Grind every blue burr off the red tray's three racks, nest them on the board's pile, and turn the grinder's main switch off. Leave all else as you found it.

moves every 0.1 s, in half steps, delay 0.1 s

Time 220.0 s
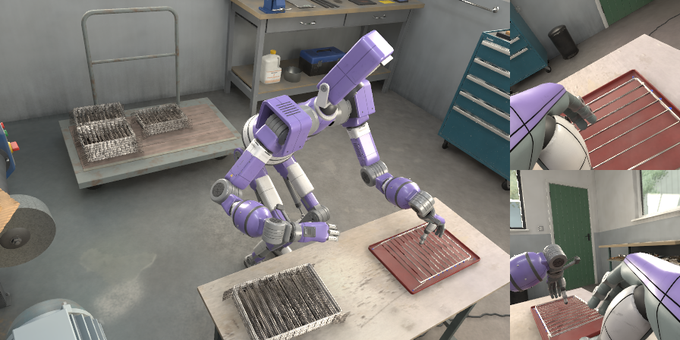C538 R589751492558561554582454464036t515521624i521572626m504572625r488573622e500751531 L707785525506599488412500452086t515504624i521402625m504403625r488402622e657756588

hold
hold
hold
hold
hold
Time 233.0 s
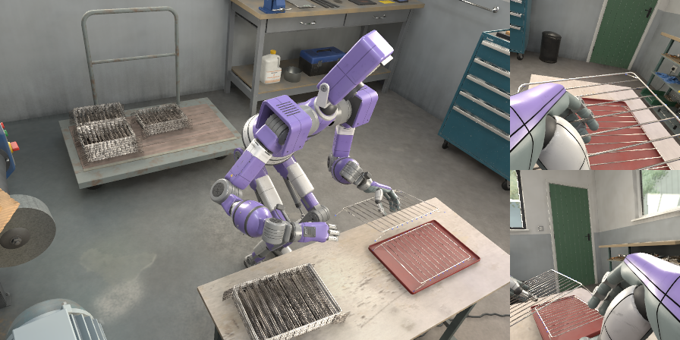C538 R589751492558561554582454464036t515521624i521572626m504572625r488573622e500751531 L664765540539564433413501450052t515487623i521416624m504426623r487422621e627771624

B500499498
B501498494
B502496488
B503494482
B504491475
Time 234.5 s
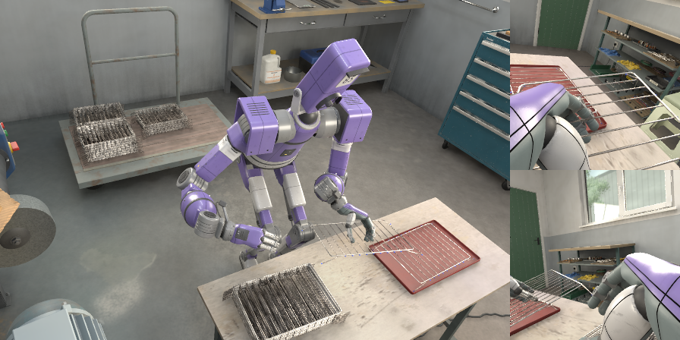C538 R540751477572561532566454440036t515521624i521572626m504572625r488573622e465751544 L625765498515564424402501481052t515487623i521416624m504426623r487422621e617771588

B510472420
B510472418
B511471414
B512470413
B512468411
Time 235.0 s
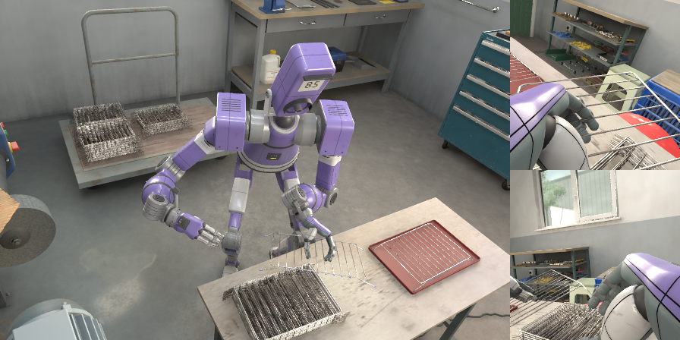C538 R490751479579561508544454422036t515521624i521572626m504572625r488573622e442751564 L578765472491564424401501512052t515487623i521416624m504426623r487422621e599771562

Li500528497m499500500r500504499 B511468410
B511469411
B511469409
B511469412
B511469413
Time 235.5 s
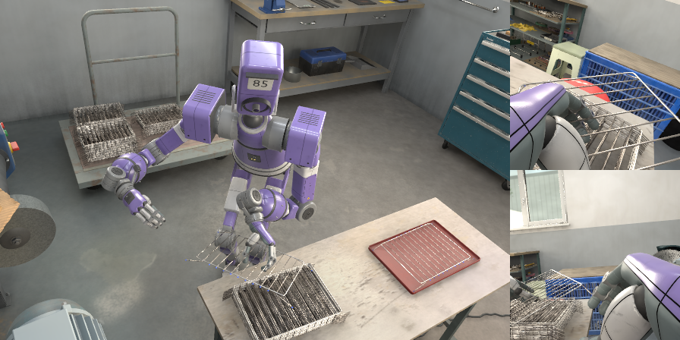C538 R442751497577561483517454413036t515521624i521572626m504572625r488573622e423751592 L523765462467564430410501543052t515487623i522415624m503425624r487423620e572771541

B512469412
B511470413
B511471416
B510472420
B510474423
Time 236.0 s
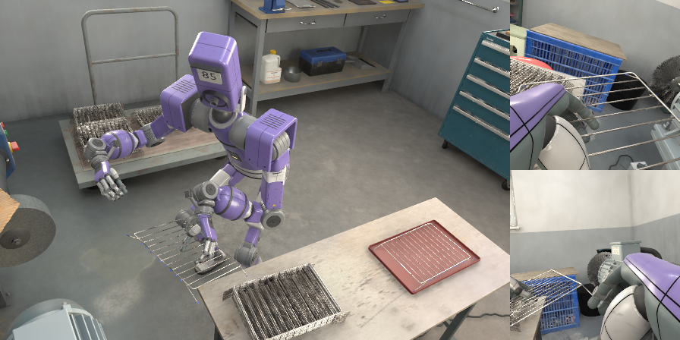C538 R406751524569561462492454411036t515521624i521572626m504572625r488573622e414751624 L475765468449564442425501567052t515487623i522415624m503425624r487423620e541771529

B510475427
B509476432
B509477435
B508479440
L502498499 B507482446
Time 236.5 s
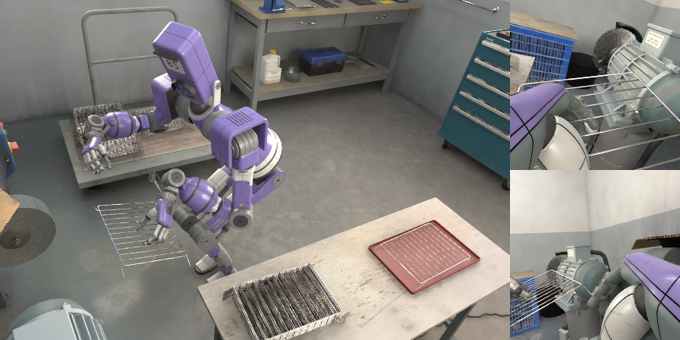C538 R379751561556561444467454417036t515521624i521572626m504572625r488573622e415751651 L429765488435564459447501585052t515487623i522415624m503425624r487423620e513771528

B507484452
B506485457
B505487463
B504490470
B504492476
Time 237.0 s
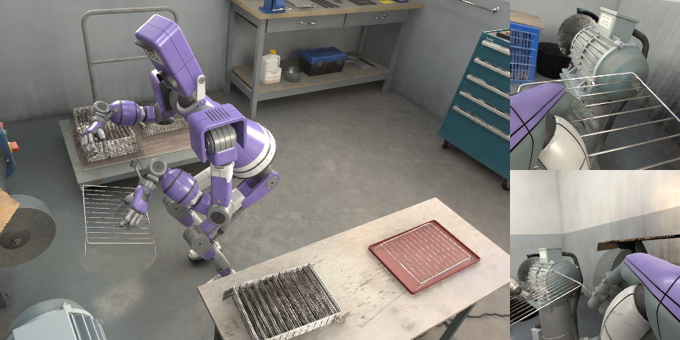C538 R369751586545561435453454424036t515521624i521572626m504572625r488573622e419751669 L406765506429564471463501593052t515487623i522415624m503425624r487423620e495771530

B503494482
B502496488
hold
hold
L500500500502500499500
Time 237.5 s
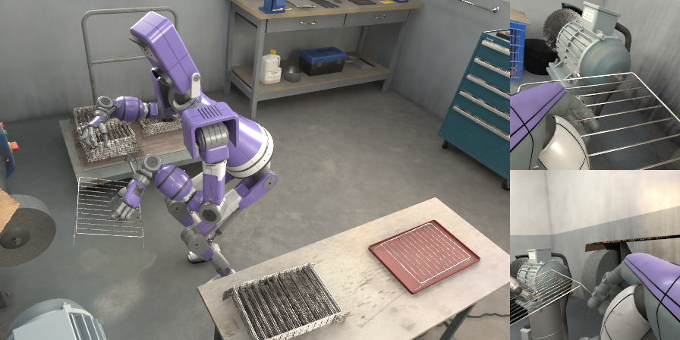C538 R366751595541561433449454427036t515521624i521572626m504572625r488573622e422751675 L398765513427564475468501595052t515487623i522415624m503425624r487423620e489771532

hold
hold
hold
Lt503464492i499529496m501501500
hold
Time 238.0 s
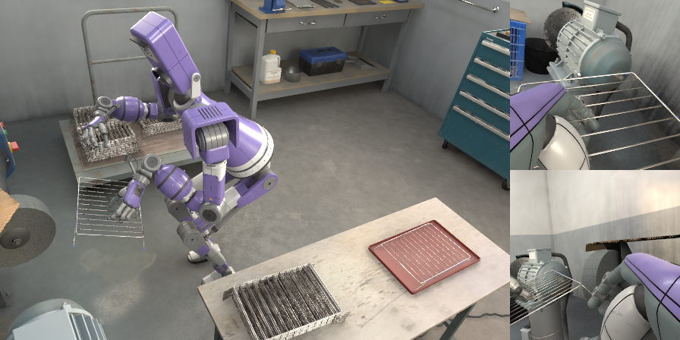C538 R366751594542561433449454427036t515521624i521572626m504572625r488573622e421751675 L399765512427564476468500595052t515487623i522415624m503425624r487423620e489771532

hold
hold
hold
hold
hold
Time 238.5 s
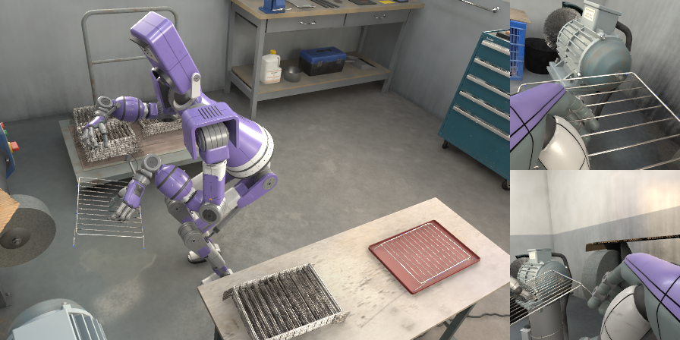C538 R366751594541561433449454427036t515521624i521572626m504572625r488573622e421751675 L398765512427564476468500595052t515487623i522415624m504425624r487423620e489771532

hold
hold
hold
hold
hold
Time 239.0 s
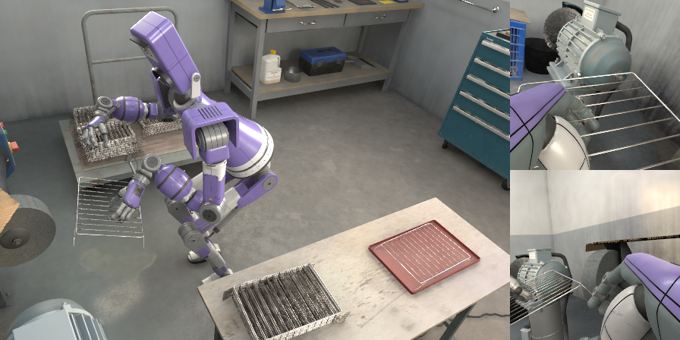C538 R366751594541561433449454427036t515521624i521572626m504572625r488573622e422751675 L398765512427564476468500595052t515487623i522415624m504425624r487423620e489771532

hold
hold
hold
hold
hold
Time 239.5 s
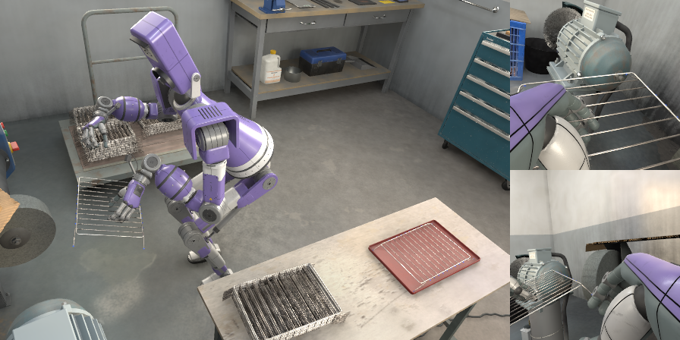C538 R366751594541561433449454427036t515521624i521572626m504572625r488573622e422751675 L398765512427564476468500595052t515487623i522415624m504425624r487423620e489771532

hold
hold
hold
hold
hold
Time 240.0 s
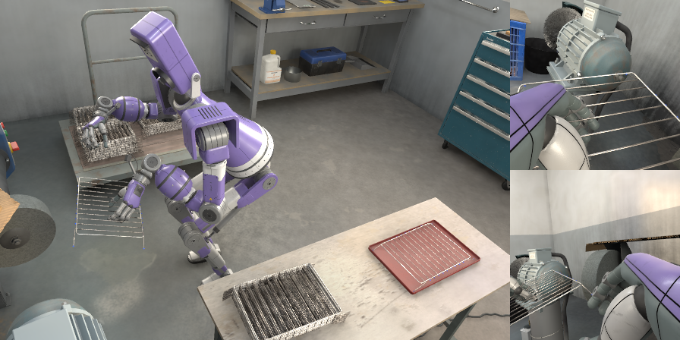C538 R366751594541561433449454427036t515521624i521572626m504572625r488573622e422751675 L398765512427564476468500595052t515487623i522415624m504425624r487423620e489771532

hold
hold
hold
hold
hold
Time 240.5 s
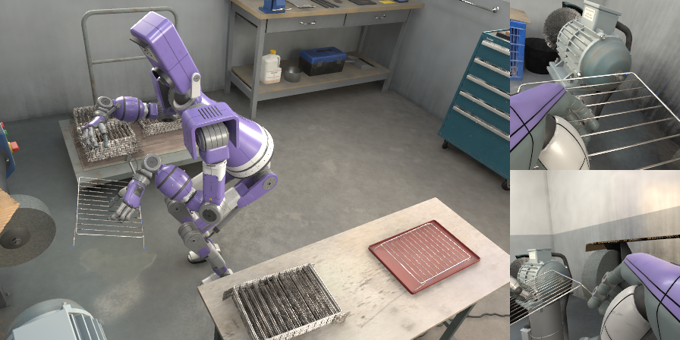C538 R366751594541561433449454427036t515521624i521572626m504572625r488573622e422751675 L398765512427564476468500595052t515487623i522415624m504425624r487423620e489771532

hold
hold
hold
hold
hold
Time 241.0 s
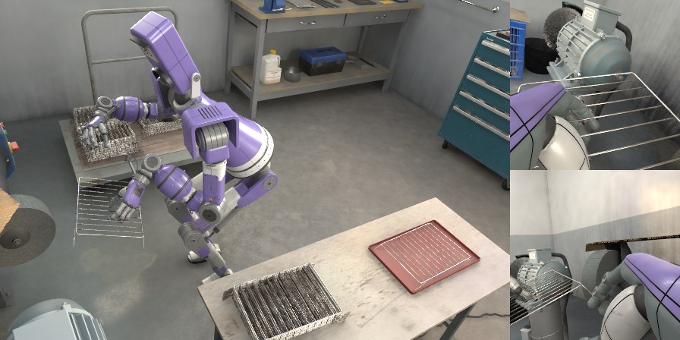C538 R366751594541561433449454427036t515521624i521572626m504572625r488573622e422751675 L398765512427564476468500595052t515487623i522415624m504425624r487423620e489771532

hold
hold
hold
hold
hold
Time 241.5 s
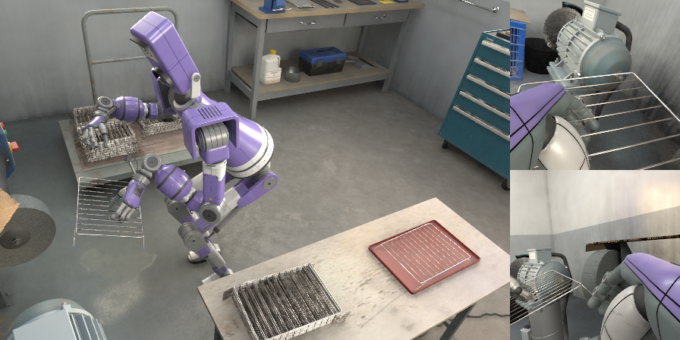C538 R366751594541561433449454427036t515521624i521572626m504572625r488573622e422751675 L398765512427564476468500595052t515487623i522415624m504425624r487423620e489771532

hold
hold
hold
hold
hold
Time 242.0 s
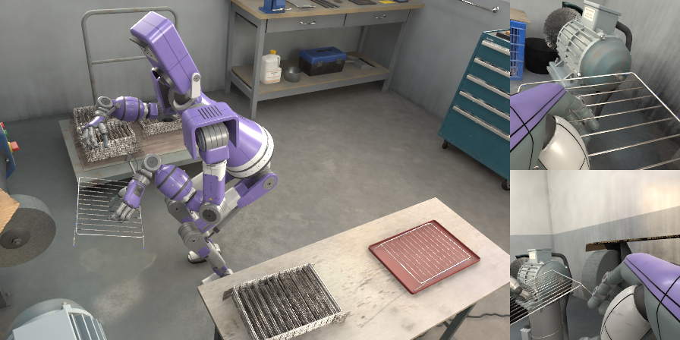C538 R366751594541561433449454427036t515521624i521572626m504572625r488573622e422751675 L398765512427564476468500595052t515487623i522415624m504425624r487423620e489771532

hold
hold
hold
hold
hold
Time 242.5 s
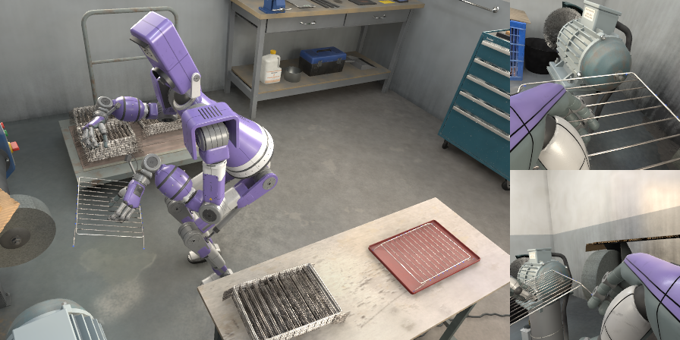C538 R366751594541561433449454427036t515521624i521572626m504572625r488573622e422751675 L398765512427564476468500595052t515487623i522415624m504425624r487423620e489771532

hold
hold
hold
hold
hold
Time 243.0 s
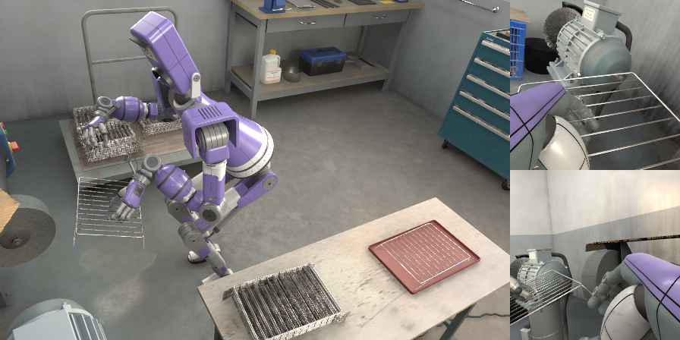C538 R366751594541561433449454427036t515521624i521572626m504572625r488573622e422751675 L398765512427564476468500595052t515487623i522415624m504425624r487423620e489771532

hold
hold
hold
hold
hold
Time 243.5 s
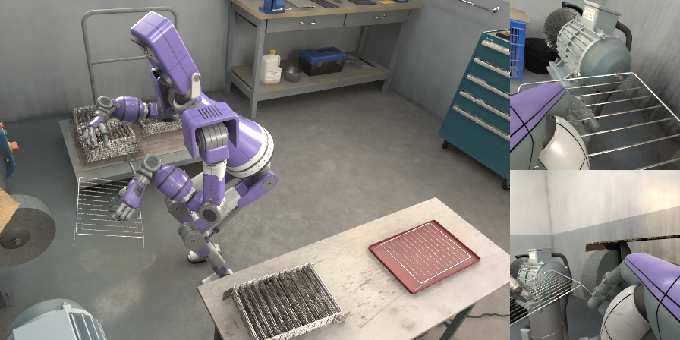C538 R366751594541561433449454427036t515521624i521572626m504572625r488573622e422751675 L398765512427564476468500595052t515487623i522415624m504425624r487423620e489771532

hold
hold
hold
Lm500502499r500502501
hold
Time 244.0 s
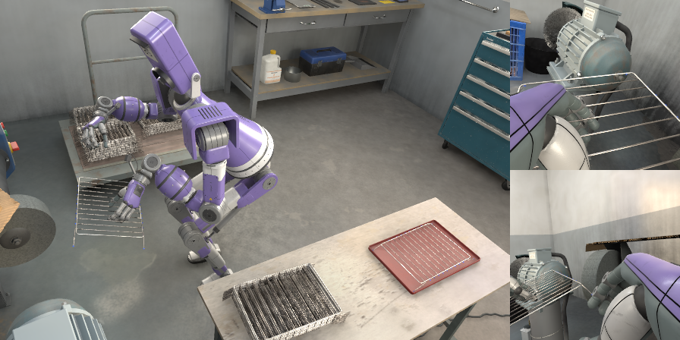C538 R366751594541561433449454427036t515521624i521572626m504572625r488573622e422751675 L398765512427564476468500595052t515487623i522415624m504425624r487423620e489771532

hold
hold
hold
hold
hold
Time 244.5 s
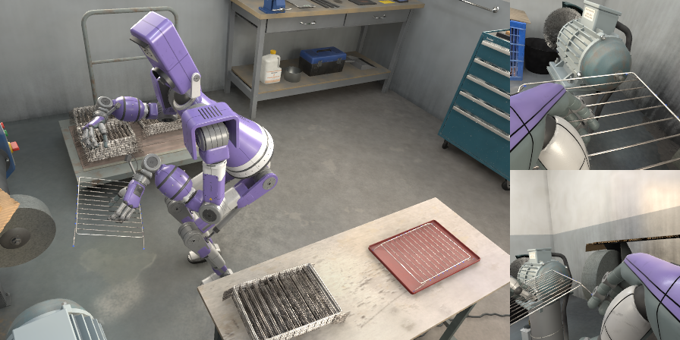C538 R366751594541561433449454427036t515521624i521572626m504572625r488573622e422751675 L398765512427564476468500595052t515487623i522415624m504426623r487422621e489771532

hold
hold
hold
hold
hold
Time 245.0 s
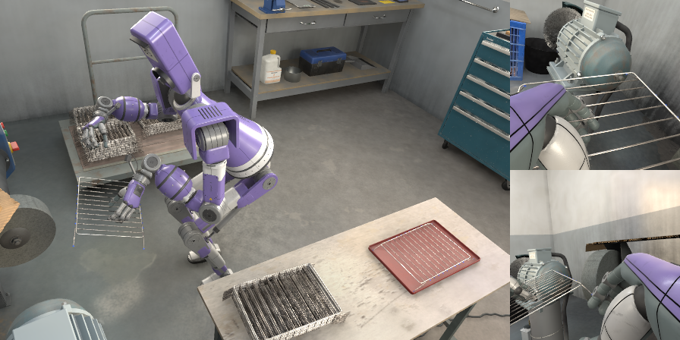C538 R366751594541561433449454427036t515521624i521572626m504572625r488573622e422751675 L398765512427564476468500595052t515487623i522415624m504426623r487422621e489771532

hold
hold
hold
hold
Lt504464492m500501500r501505499
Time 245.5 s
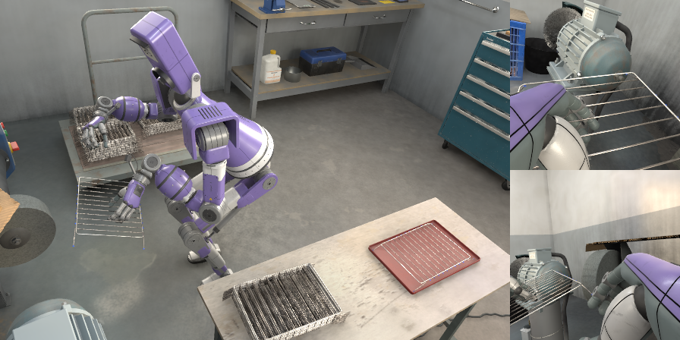C538 R366751594541561433449454427036t515521624i521572626m504572625r488573622e422751675 L398765512427564476468500595052t515487623i522415624m504426623r487422621e489771532

hold
hold
hold
hold
hold
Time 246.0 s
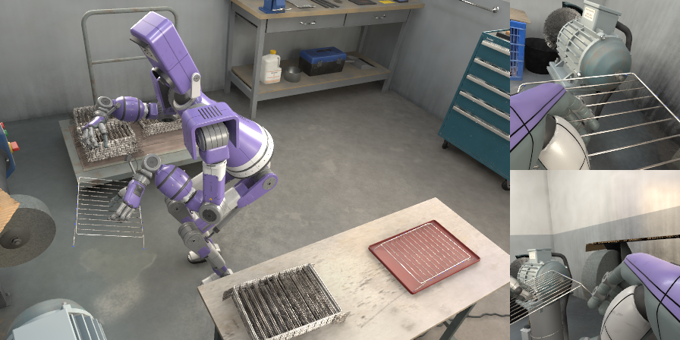C538 R366751594541561433449454427036t515521624i521572626m504572625r488573622e422751675 L398765512427564476468500595052t515487623i522415624m504425623r488423620e489771532

hold
hold
hold
hold
L500514500507500504500
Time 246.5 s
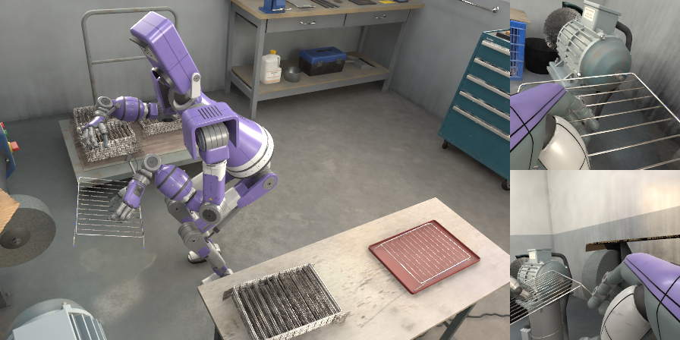C538 R366751594541561433449454427036t515521624i521572626m504572625r488573622e422751675 L398765512427564476468500595052t515487623i522415624m504425623r488423620e489771532

L498532501516500506500
L497552503525498510500i498529495r499503500
L497562503532498512500e531496492
L497572503537498515500e535494484
L495576504540498516500i500526497e539494489
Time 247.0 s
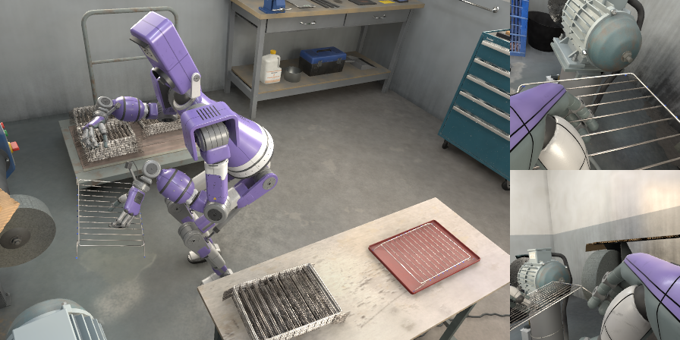C538 R366751594541561433449454427036t515521624i521572626m504572625r488573622e422751675 L398773513424563483468486594051t515487623i520416624m504426623r488423620e494771533

L495582505542498516500e539494500
L495580504542498516500e537492498
L497578503540498516500t503464492i500529496e532492495
L495580505540498516500e529492494
L495584505542500516500e523494492
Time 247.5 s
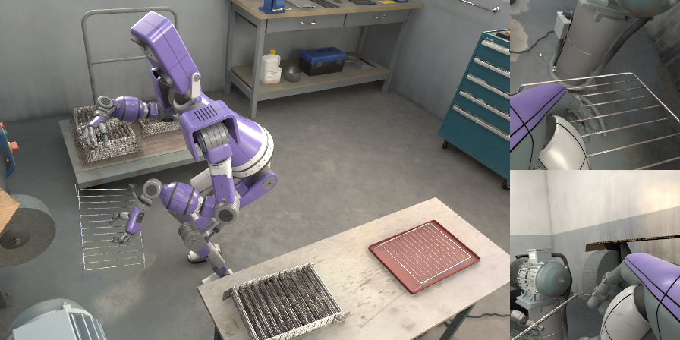C538 R366751594541561433449454427036t515521624i521572626m504572625r488573622e422751675 L396794515415552505472447580051t515487623i521415624m504425623r487423620e503769531

L495582504542500516500i499528496e516496498
L491584496542500516500
L486584485539498514500e493500489
L475570455528498511500e472502474
L465552431519500507500
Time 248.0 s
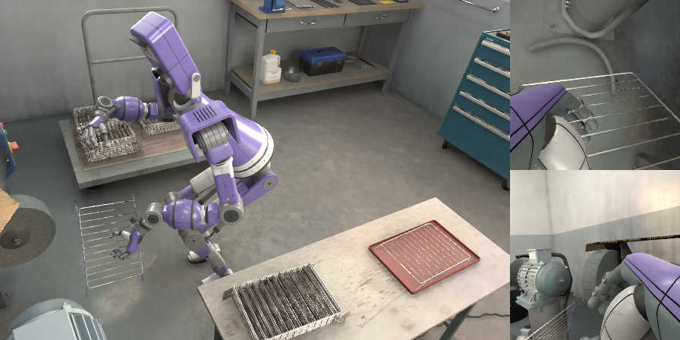C538 R366751594541561433449454427036t515521624i521572626m504572625r488573622e421751675 L393816515408535520481418554051t515487623i520415624m504425623r487423620e505768529

L458536414
L460522415
L463506433500500500500t502464492i500527496
L466498453
L471492471
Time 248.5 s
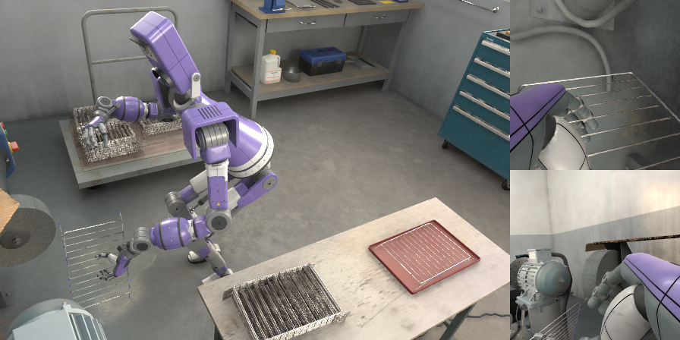C538 R366751594541561433449454427036t515521624i521572626m504572625r488573622e422751675 L384824497407529522484413546051t515487623i521415624m504425623r487423620e494768516

L479492483i500528496
L489494491
hold
hold
Lt507465493
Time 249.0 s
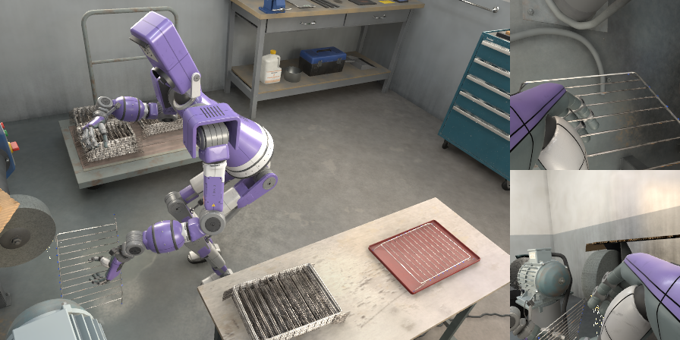C538 R366751594541561433449454427036t515521624i521572626m504572625r488573622e422751675 L379823492407529523484413547051t512486623i522416624m504425623r488421620e489767513

L498500499500500500500
hold
L499500504499500502500
L502496516499500502500e510502506
L498486530497502505500
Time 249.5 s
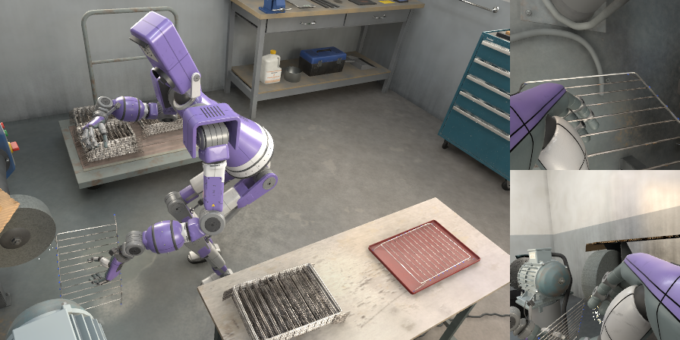C538 R366751594541561433449454427036t515521624i521572626m504572625r488573622e422751675 L379823492407529523485414548051t513487623i522416624m504425623r488421620e489767513

L488472539497502505500
L474456542497504505500
L468448536495504505500
L471454524
L478464512497502503500
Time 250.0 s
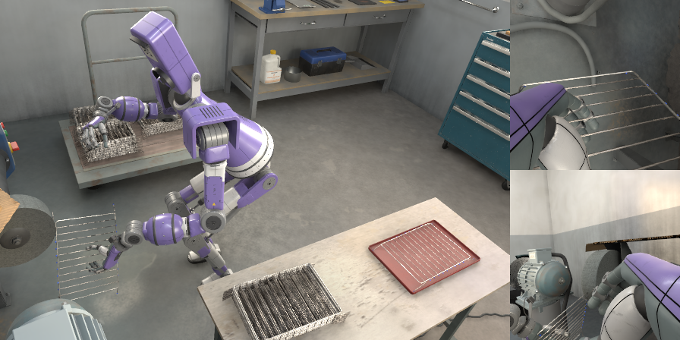C538 R366751594541561433449454427036t515521624i521572626m504572625r488573622e421751675 L375815501407526524490415551051t515487623i522416624m504425623r487423620e489769518

L488480503
hold
hold
hold
hold
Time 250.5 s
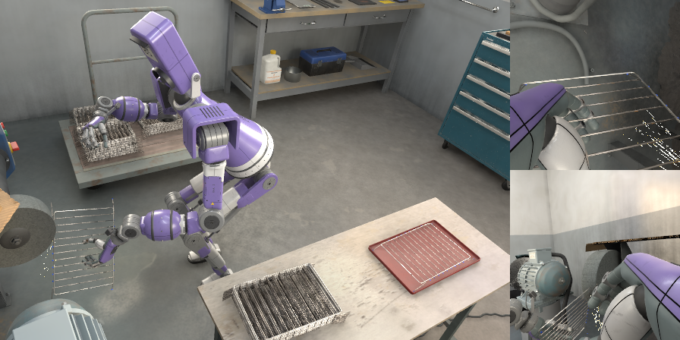C538 R366751594541561433449454427036t515521624i521572626m504572625r488573622e422751675 L372810503406525525492416553051t514487623i522416624m504425623r487422620e488769519

hold
hold
hold
Lt506464492
hold
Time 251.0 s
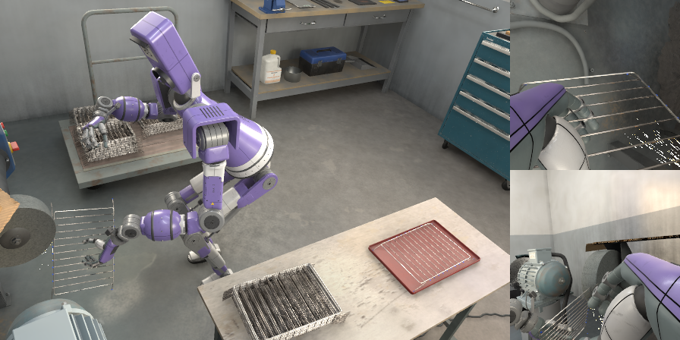C538 R366751594541561433449454427036t515521624i521572626m504572625r488573622e422751675 L372810503406525525492416553051t514487623i522416624m504425623r487422620e488769519

hold
hold
hold
hold
L498498501
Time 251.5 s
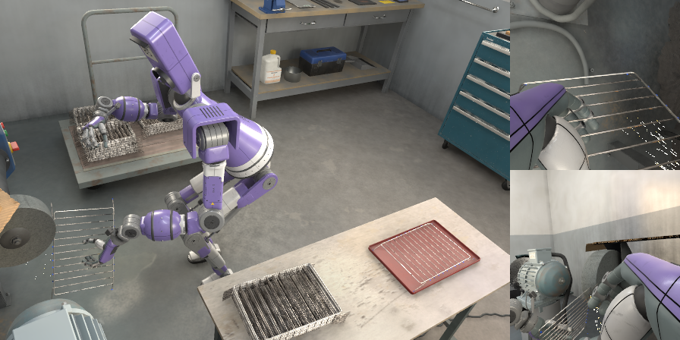C538 R366751594541561433449454427036t515521624i521572626m504572625r488573622e422751675 L372810503406525525492416553051t514487623i522416624m504425623r487422620e488769519

L498496501
L499492502t507464492i498528496
L499490504
L498488507
L496484509i500527496
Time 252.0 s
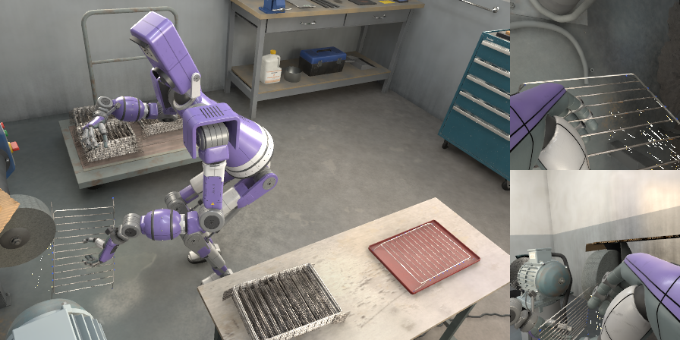C538 R366751594541561433449454427036t515521624i521572626m504572625r488573622e422751675 L372809503407525525492416553051t514487623i520416624m504425623r487422620e488769519

L496482509
L498482509
L498482509
L496480509
L496480509
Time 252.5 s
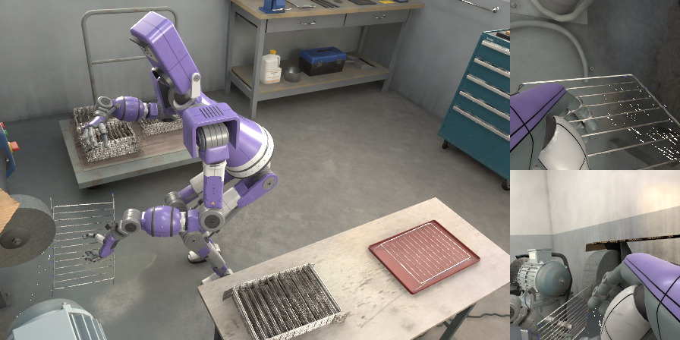C538 R366751594541561433449454427036t515521624i521572626m504572625r488573622e422751675 L372806506407525525491416553051t514486623i520415624m504425623r487422620e488770521

L496480509
L498482509
L498482509
L498482509
L496482509
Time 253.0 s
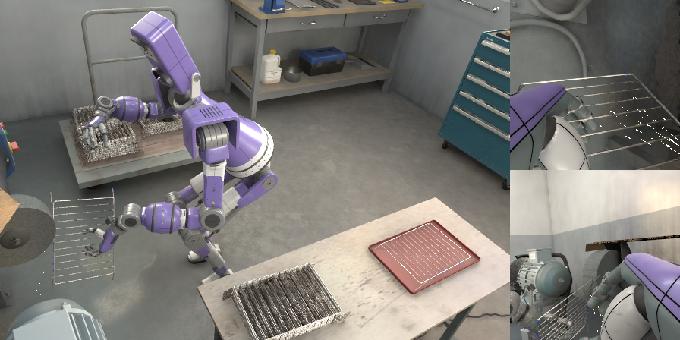C538 R366751594541561433449454427036t515521624i521572626m504572625r488573622e422751675 L372802508407525525492416553051t515486623i520415624m504425623r487422620e488770522

L496482509t505465493i501526497
L496480509
L497478511
L496480509i500528497
L496482509
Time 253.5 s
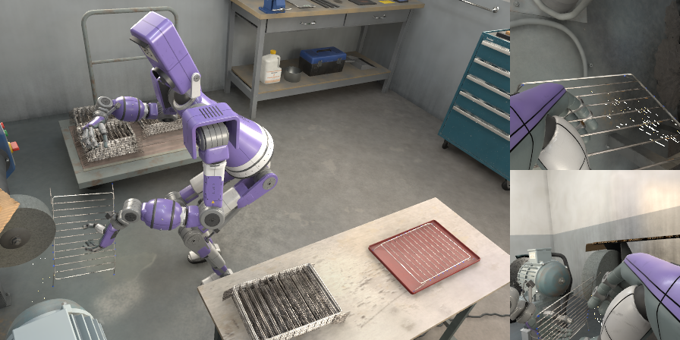C538 R366751594541561433449454427036t515521624i521572626m504572625r488573622e422751675 L372798511407526525491416553051t515486623i521415624m504425623r487422620e488770524

L498482509i500529496
L499482511
L497480511
L496480509i500527497
L496482509
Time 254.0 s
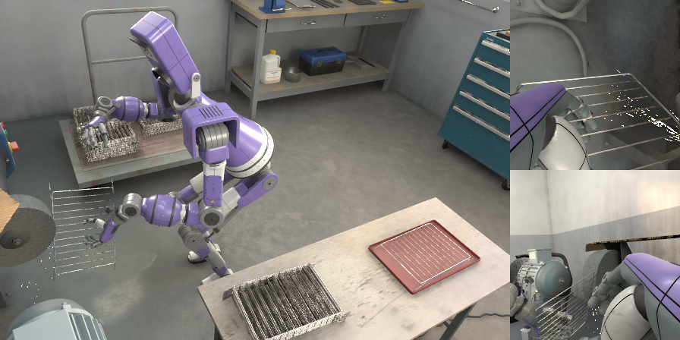C538 R366751594541561433449454427036t515521624i521572626m504572625r488573622e422751675 L371794514407525525491415553051t516486623i521414624m504425623r487422620e487771526

L496480509
L496480509
L498482509t503466492i500529496
L498482509
L498484509
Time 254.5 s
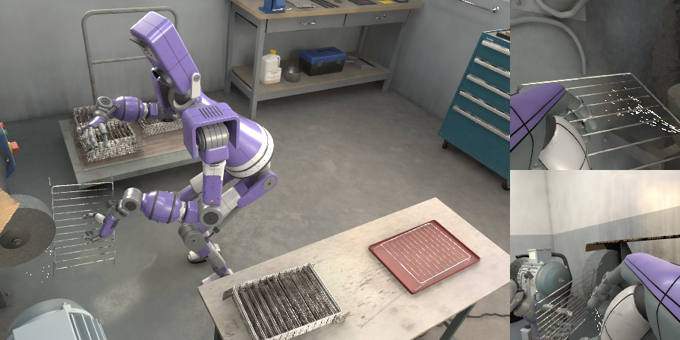C538 R366751594541561433449454427036t515521624i521572626m504572625r488573622e422751675 L371790516407525525491415552051t516486623i521414624m504425623r487422620e486771527

L496482509t502466493i500528497
L496482509
L496482509
L498482509
L499482511
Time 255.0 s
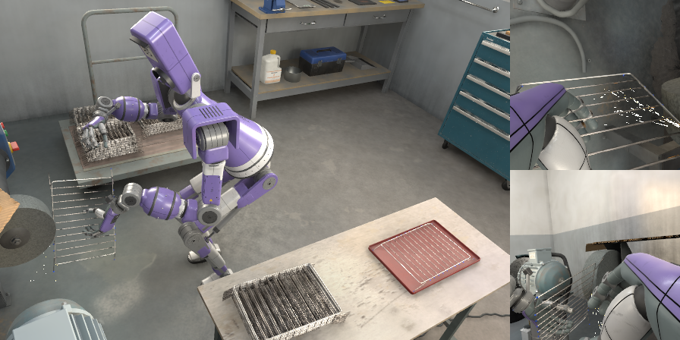C538 R366751594541561433449454427036t515521624i521572626m504572625r488573622e422751675 L371786519407525525491415552051t516486623i521414624m504425623r487422620e485771529

L499482511t502466493i500530496
L496484509
L496484509
L497482511i500528496
L499480511
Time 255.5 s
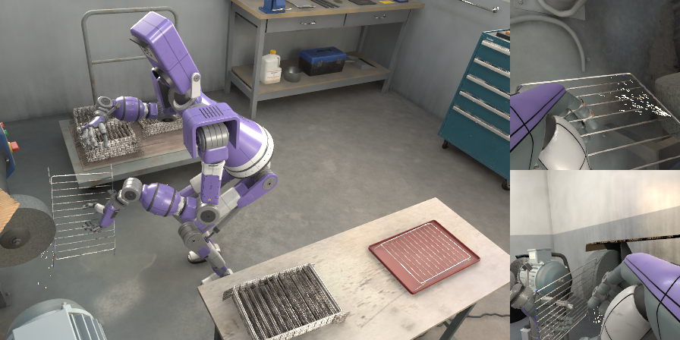C538 R366751594541561433449454427036t515521624i521572626m504572625r488573622e422751675 L370782521407525525491415552051t516486623i521414624m504425623r487422620e483771531

L498482509
L498484509t501465492i500528496
L496484509
L496484509
L498482509t501466493i500527497
